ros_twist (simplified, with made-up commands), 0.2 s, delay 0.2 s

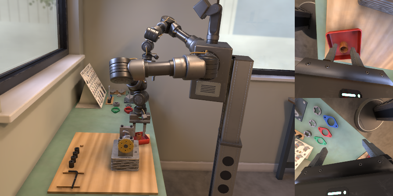R 446 -219 1146, 0 0 -100, -92 39 0, 110. L 381 175 916, 0 0 -100, 96 27 0, 42. Base. Camera 88 1431 1533, 19 -93 -30, -97 -22 6

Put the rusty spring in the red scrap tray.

right_twist: {linear: {x: 0.000, y: 0.000, z: 0.000}, angular: {x: 0.00, y: 0.00, z: 0.00}}
right_gripper: {position: 0.110}
left_twist: {linear: {x: -0.040, y: -0.010, z: 0.200}, angular: {x: 0.00, y: 0.00, z: 0.00}}
left_gripper: {position: 0.066}
cmd_vel: {linear: {x: 0.000, y: 0.000}, angular: {z: 0.00}}
